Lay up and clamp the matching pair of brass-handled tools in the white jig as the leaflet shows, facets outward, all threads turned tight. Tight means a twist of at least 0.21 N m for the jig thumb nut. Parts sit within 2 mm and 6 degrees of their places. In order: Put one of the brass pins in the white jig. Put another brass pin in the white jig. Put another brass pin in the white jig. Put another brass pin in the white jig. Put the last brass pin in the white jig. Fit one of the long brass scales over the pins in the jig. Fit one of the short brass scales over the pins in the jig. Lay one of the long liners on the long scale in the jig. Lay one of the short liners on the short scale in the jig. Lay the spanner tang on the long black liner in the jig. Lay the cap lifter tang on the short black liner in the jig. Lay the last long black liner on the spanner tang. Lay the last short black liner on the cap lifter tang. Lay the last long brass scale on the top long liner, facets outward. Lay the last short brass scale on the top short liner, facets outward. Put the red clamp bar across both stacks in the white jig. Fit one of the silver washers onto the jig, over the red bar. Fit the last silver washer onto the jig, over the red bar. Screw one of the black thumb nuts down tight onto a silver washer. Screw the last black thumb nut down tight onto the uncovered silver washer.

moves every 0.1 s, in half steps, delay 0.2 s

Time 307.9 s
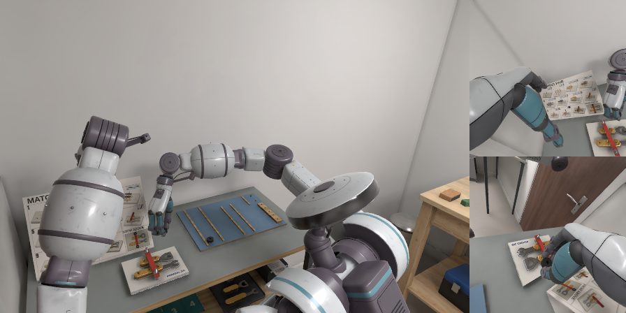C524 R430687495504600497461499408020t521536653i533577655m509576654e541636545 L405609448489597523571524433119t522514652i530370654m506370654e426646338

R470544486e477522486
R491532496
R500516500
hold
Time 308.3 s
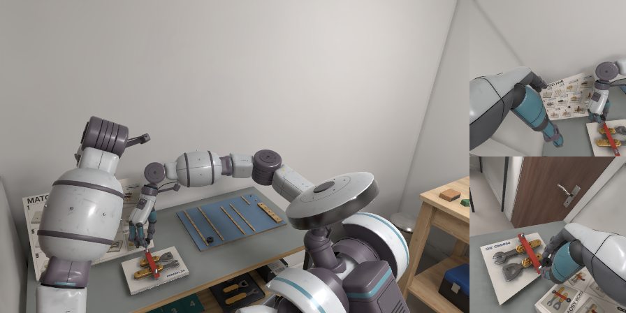C524 R419696490504600498457499410020t521536653i533577655m509576654e534640541 L405609448489597523571524433119t522514652i530370654m506370654e426646338

hold
hold
R500502500499500506500
R500504500497500507500
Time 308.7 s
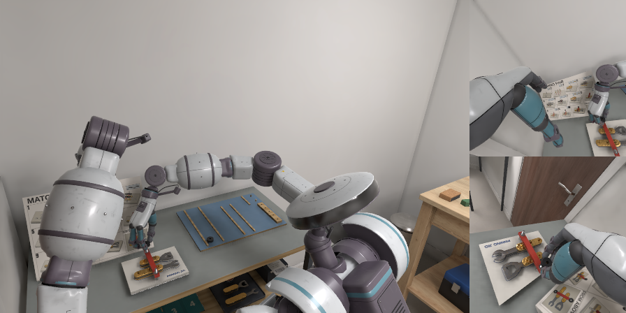C524 R419697490503600498457499410020t521536653i533577655m509576654e534641542 L405609448489597523571524433119t522514652i530370654m506370654e426646338

R500504500
R501504497
R499506498
R500506500
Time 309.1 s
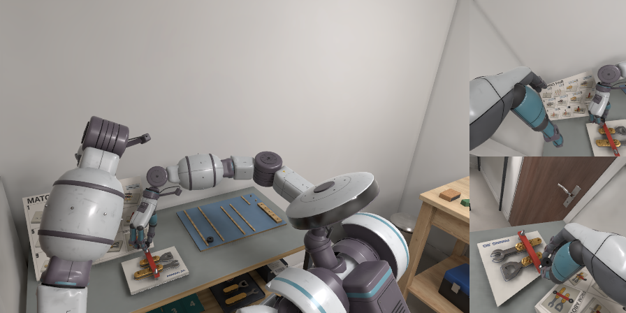C524 R419697490500600496457497410020t521536653i533577655m509576654e536642543 L405609448489597523571524433119t522514652i530370654m506370654e426646338

R501508502
R501508502
R500508500
hold
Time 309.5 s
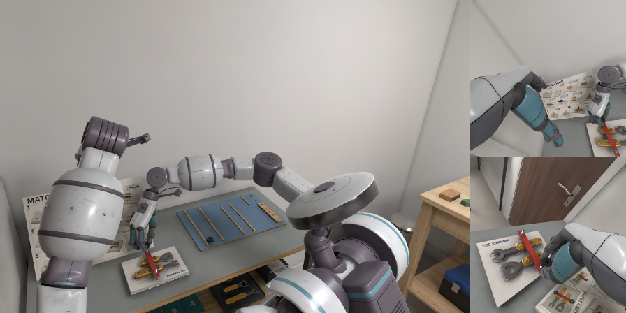C524 R419698490500600496457497410020t521536653i533577655m509576654e536642543 L405609448489597523571524433119t522514652i530370654m506370654e426646338

hold
R500500500501500502500
hold
hold
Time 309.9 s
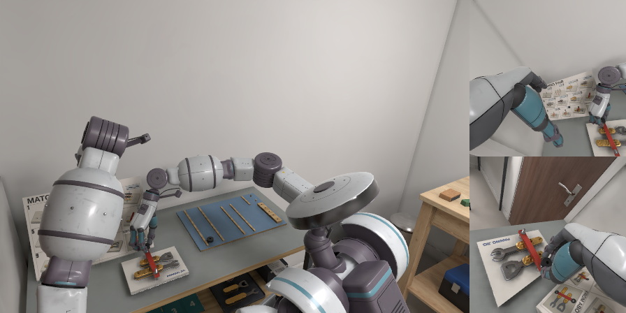C524 R419699490500600496457497410020t521536653i533577655m509576654e536643543 L405609448489597523571524433119t522514652i530370654m506370654e426646338

R500508500
R500514500
R500512500
hold
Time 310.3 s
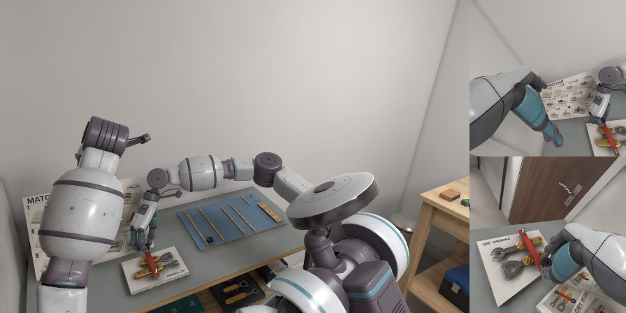C524 R419700490500600497457497410020t521536653i533577655m509576654e536644544 L405609448489597523571524433119t522514652i530370654m506370654e426646338

hold
hold
R497500499499516498500e510482505
R497500499499536498500
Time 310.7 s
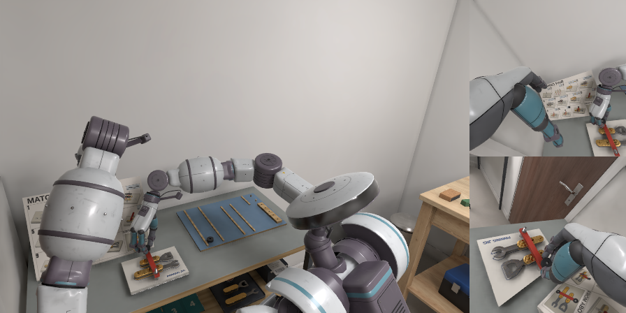C524 R419701490499600497457497410020t521536653i533577655m509576654e536644544 L405609448489597523571524433119t522514652i530370654m506370654e426646338

R499500498499556498500e538438511
R499500498500570500500
R499500498500576500500e535386480
R498500497500574500500
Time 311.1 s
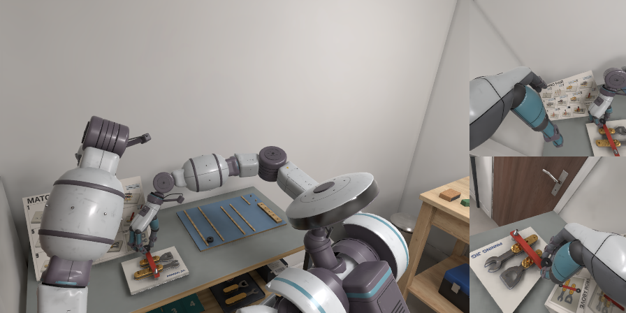C524 R419701490500600497427498432020t521535653i533577655m509575654e543631545 L405609448489597523571524433119t522514652i530370654m506370654e426646338

R498500497499568498500e506358420
R498498497499556498500
R498500497500546500500
R498500497500540500500
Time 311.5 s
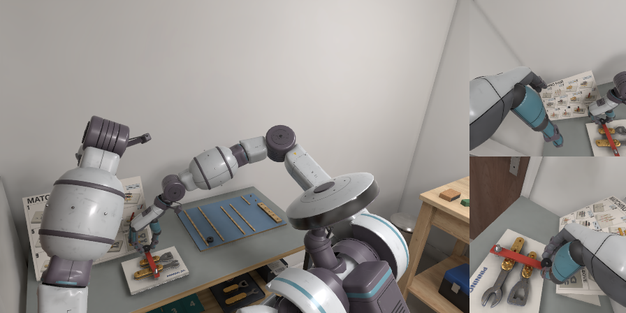C524 R419702490500600496403499474021t520535653i533576654m509575654e545605532 L405609448489597523571524433119t522514652i530370654m506370654e426646338

R498500497502540499500e483428406
R498500497502540499500t504518495i499494498m499494497e487458439
R498500497501542497500e492482469
R499500498501546497500e490494480
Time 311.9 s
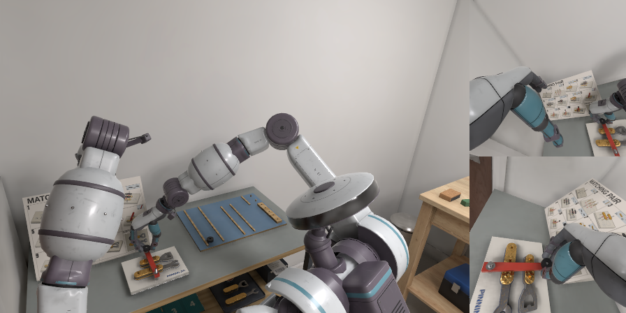C524 R420702490500600496400500504021t520535653i533576654m509575654e543591516 L405609448489597523571524433119t522514652i530370654m506370654e426646338

R499500498502550499500e486498483
R498500497502552499500e485502484
R496500498501564497500e474514486
R496502498501586497500e460538497
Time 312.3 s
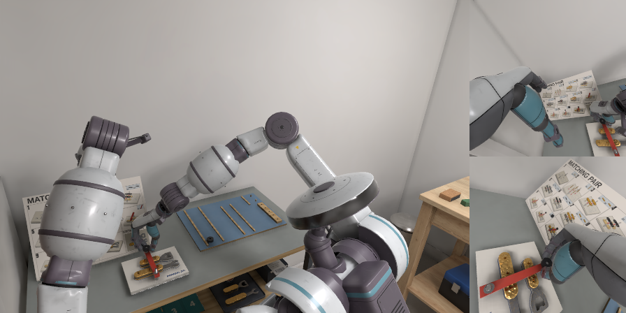C524 R420702490500600496408501538020t521535653i533577655m508575654e541590513 L405609448489597523571524433119t522514652i530370654m506370654e426646338

R497502499502602496500e444566509
R497502499501606494500e431594515
R497502499501608494500e423616513
R498502501501608494500e419632507
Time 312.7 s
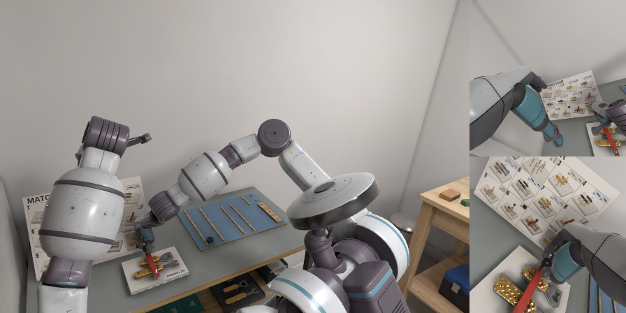C524 R420702490499600496452503588021t521535653i533576654m508575654e531602514 L405609448489597523571524433119t522514652i530370654m506370654e426646338

R498502501501596494500e425630498
R498502501498576494500e444608493
R501502502500550496500e464572492
hold
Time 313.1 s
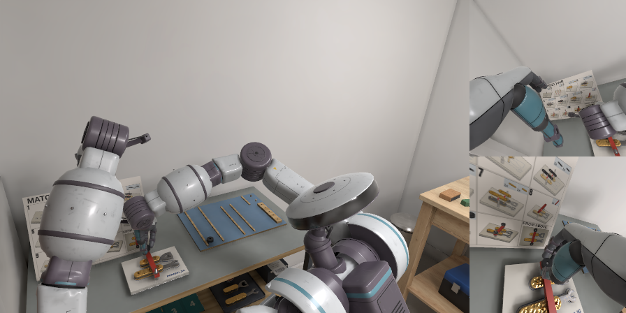C524 R420702490498600496518504598021t520535653i533576654m508576654e517627515 L405609448489597523571524433119t522514652i530370654m506370654e426646338

R501502502501506497500
hold
R499502503
Rt502509498i500496499m500497499e498512504
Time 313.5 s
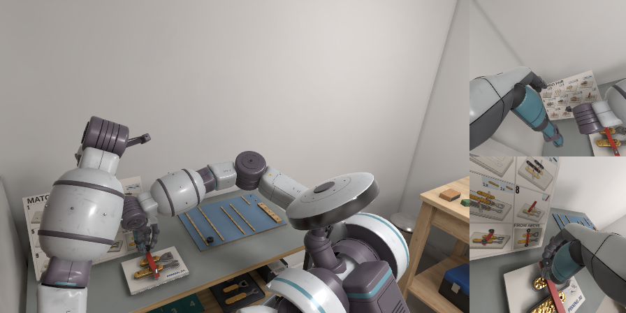C524 R420702490499600497527503596021t521535653i533576654m508575654e515630514 L405609448489597523571524433119t522514652i530370654m506370654e426646338

Rt500501500i500500501m500499500
Rt500499500i500501500m500501500e498520508
R500502500501498497500e493524504
R500504500503492498500t501500500i500501500m500501500e498528511
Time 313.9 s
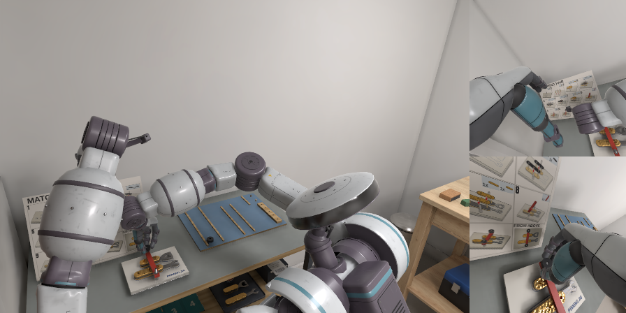C524 R420702490499600497527503596023t520533653i533577655m508576654e515632515 L405609448489597523571524433119t522514652i530370654m506370654e426646338

R500502500506482498500i500502500m500502500e505526518
R501500502504464500500t500496500i500505500m500506500
R500500500502440499500t501495500i500507500m500508501
R500498500500418500500t501496500i500506500m501506501e551502569
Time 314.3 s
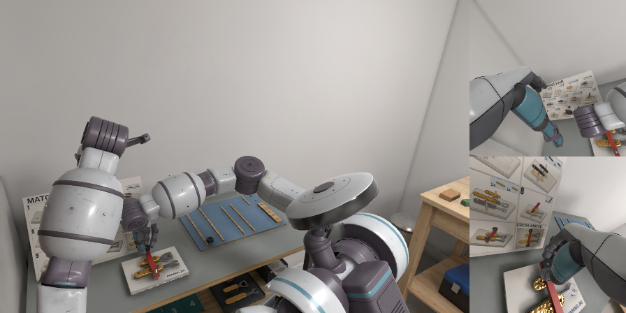C524 R420702490500600500513500599028t521531653i533579655m508579654e516637519 L405609448489597523571524433119t522514652i530370654m506370654e426646338

R501500502500402500500t501500500m501503500
R501502502498394501500t500502500e574524593
R501500502498392501500m500501500
R500500500498394501500
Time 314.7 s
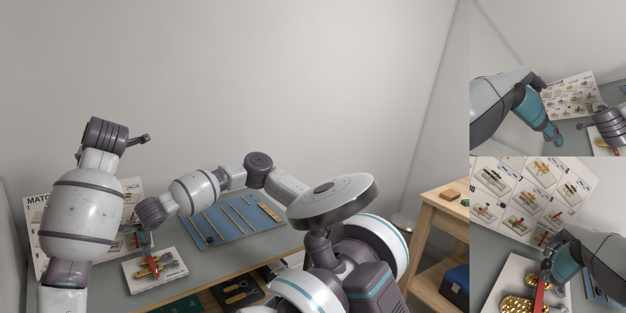C524 R419702490501600501449500586036t522529653i533585655m509585654e527638534 L405609448489597523571524433119t522514652i530370654m506370654e426646338

R500500500498396501500e567536568
R500500500498402501500
R501500502497412499500
R498500501497420499500e532544532
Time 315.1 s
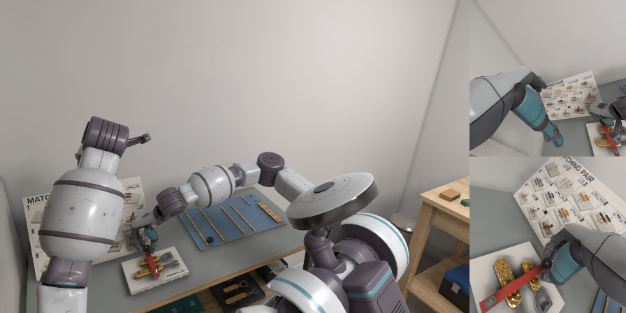C524 R419702490500600502404500528035t521530653i533585655m509586654e541645548 L405609448489597523571524433119t522514652i530370654m506370654e426646338

R498500501496424500500
R498500501497424499500
R498500501497426499500
R499500498497424499500e483544492
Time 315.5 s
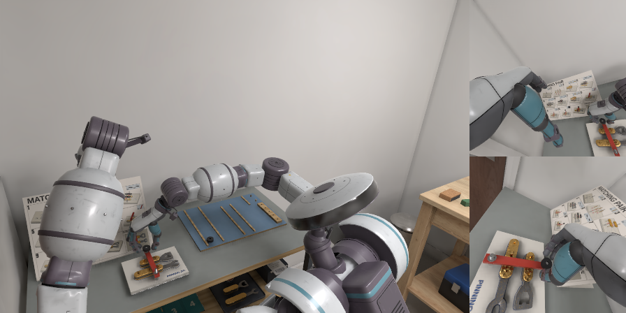C524 R419702490500600501404501472035t521530653i533585655m509586654e545654552 L405609448489597523571524433119t522514652i530370654m506370654e426646338

R500502500497424499500e469534482
R499500498499422498500
R499502498499418498500
R499502498499412498500e431526444
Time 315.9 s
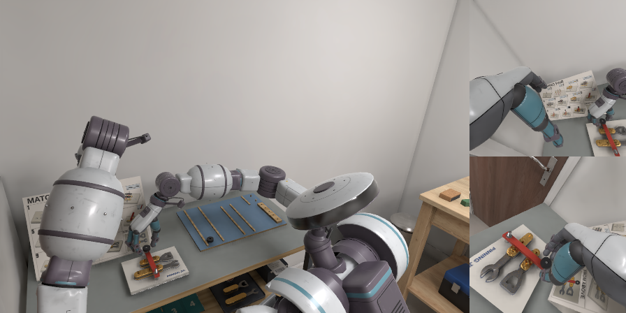C524 R419701490499600501434500425035t521530653i533585655m509586654e539663549 L405609448489597523571524433119t522514652i530370654m506370654e426646338

R499502498500404496500
R501500497500400496500
R501500494501406497500e419470410
R502498496501424497500e436444422
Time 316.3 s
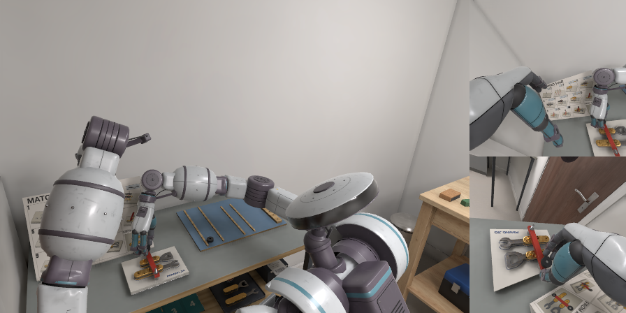C524 R419702490499600500495500400035t521530653i533585655m509586654e524667535 L405609448489597523571524433119t522514652i530370654m506370654e426646338

R502494499502448496500e456448438
R502498499501474497500
hold
R501502502502500499500
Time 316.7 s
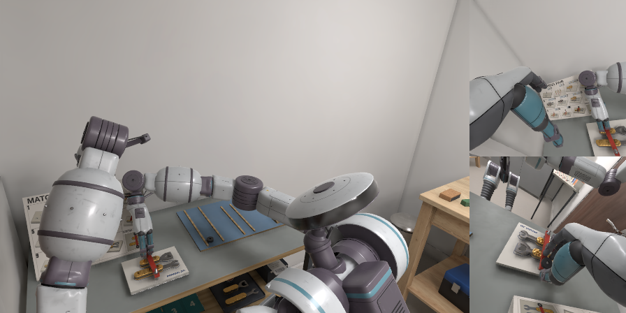C524 R419701489499600499535500406035t521530653i533585655m509586654e515659524 L405609448489597523571524433119t522514652i530370654m506370654e426646338

hold
R500498500
hold
Rt500502500i500499500m500499500
